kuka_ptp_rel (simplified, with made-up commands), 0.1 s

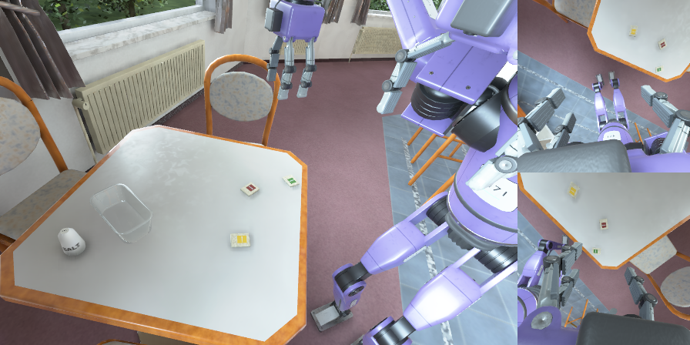R joints 78 135 -41 122 125 -86 19, 376 -404 1122, 0 0 -100, 2 -100 0, 88. L joints 129 45 -47 109 -63 115 -78, 411 -30 1210, 0 0 -100, 0 -100 0, 128. Torso joints 396. Camera 717 93 1347, -41 -64 -65, -89 44 13

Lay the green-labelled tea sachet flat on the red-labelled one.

R: PTP_REL {A1 -0.77, A2 0.46, A3 -3.40, A4 3.20, A5 -2.18, A6 4.68, A7 0.76}
R: GRIP(65.6)
